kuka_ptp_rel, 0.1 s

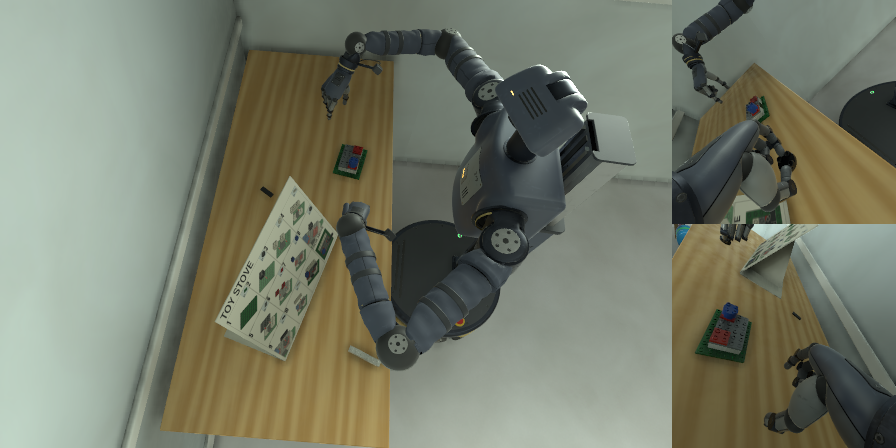R joints 56 68 -52 94 102 -68 -42, 524 -333 102, 0 0 -100, 50 86 0, 49, tips 15 3 124, 15 90 125, 6 44 74, -10 40 66, -21 39 60. L joints 81 52 -90 120 102 -55 -36, 395 94 81, 0 0 -100, 11 99 0, 8, tips 18 -30 107, 18 -62 108, 7 -44 64, -10 -42 58, -22 -41 52. Torso joints 553. Base. Camera 429 631 1186, 3 -43 -90, -99 -14 4

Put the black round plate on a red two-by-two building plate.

R: PTP_REL {A1 0.26, A2 0.01, A3 0.08, A4 0.05, A5 0.04, A6 -0.28, A7 0.18}
R: GRIP(48.4)
L: PTP_REL {A1 0.92, A2 -4.14, A3 -0.39, A4 -1.51, A5 -1.13, A6 0.56, A7 3.19}
L: GRIP(0.0)
L: SET_thumb({thumb_x 0.0, thumb_y -1.0, thumb_z -0.5})
L: SET_index({index_x 0.5, index_y 1.0, index_z -0.3})
SET_torso({t1 -2.3})
